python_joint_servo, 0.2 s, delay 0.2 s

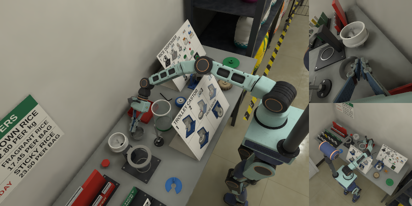R joints 10 84 46 50 6 52 -87, 683 306 908, -1 76 -65, 99 -9 -12, 4. Torso joints 440. Base. Camera 62 763 2046, 42 -46 -78, -84 -53 -13
arm.servo_j([0.166, 1.460, 0.794, 0.867, 0.099, 0.910, -1.523])
arm.gripper.move(0.004)
torso.move(0.440)
base.move(0.000, 0.000, 0.000)

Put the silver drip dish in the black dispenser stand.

arm.servo_j([0.233, 1.389, 1.134, 0.987, -0.519, 0.881, -0.855])
arm.gripper.move(0.000)
torso.move(0.442)
